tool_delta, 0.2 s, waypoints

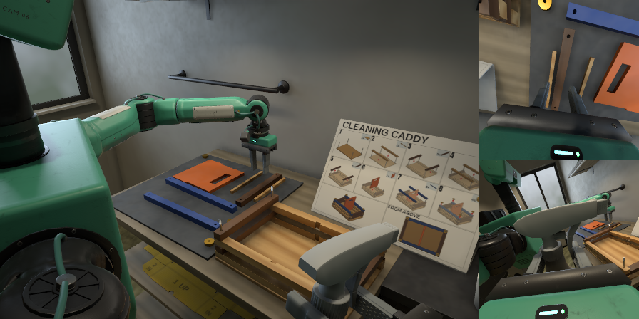R 69 272 257, -58 1 81, 80 17 57, 51. L 44 485 1009, 1 100 0, -77 1 64, 39. Base. Camera 585, -2 41 91, 100 5 0

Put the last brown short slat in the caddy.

R501500500500500500495 L500500500 B500500500
